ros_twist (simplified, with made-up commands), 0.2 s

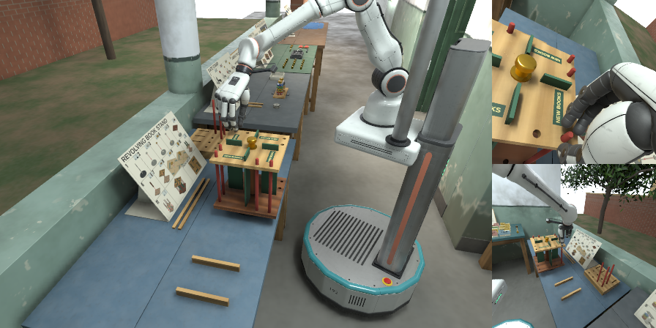R 461 494 290, -2 4 -100, -7 100 4, 22, tips 21 45 177, 34 88 178, 9 88 178, -14 57 94, -31 57 83. Base. Camera -262 1303 816, 54 -64 -55, -77 -63 -1

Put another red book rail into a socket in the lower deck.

twist: {linear: {x: 0.024, y: -0.013, z: 0.082}, angular: {x: 0.00, y: 0.00, z: -0.02}}
gripper: {position: 0.022}
thumb: {thumb_x: 0.000, thumb_y: 0.000, thumb_z: 0.000}
index: {index_x: 0.000, index_y: 0.000, index_z: 0.000}
middle: {middle_x: 0.000, middle_y: 0.000, middle_z: 0.000}
ring: {ring_x: 0.000, ring_y: 0.000, ring_z: 0.000}
little: {little_x: 0.004, little_y: -0.005, little_z: 0.002}
cmd_vel: {linear: {x: 0.000, y: 0.000}, angular: {z: 0.00}}
